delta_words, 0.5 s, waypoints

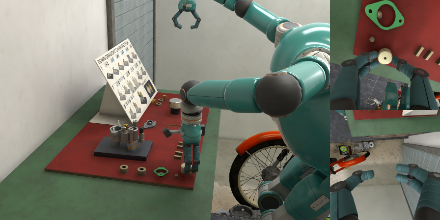R 112 312 1797, -1 100 0, -98 -1 18, 42, tips 0 -30 129, 12 29 130, -12 29 130. L 83 572 933, -1 100 1, -13 -1 99, 29, tips 0 24 145, 12 -23 147, -12 -22 146. Base. Camera 610, 1 39 92, 100 -2 0

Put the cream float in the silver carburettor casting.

R close 1t500500500i500500500m500500500 L right 0 close 19t500496499i500505499m500504500
